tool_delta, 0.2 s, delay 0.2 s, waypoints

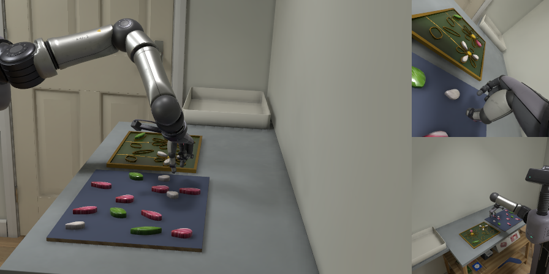R -49 464 1214, 0 100 0, 42 0 91, 20, tips 12 17 105, 13 62 105, 6 36 62, -8 34 55. Base. Camera 520, 2 30 95, 100 -5 0

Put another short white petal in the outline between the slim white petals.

R464416511500500498500t500499500i500499500m500500500r500500500 B500500500
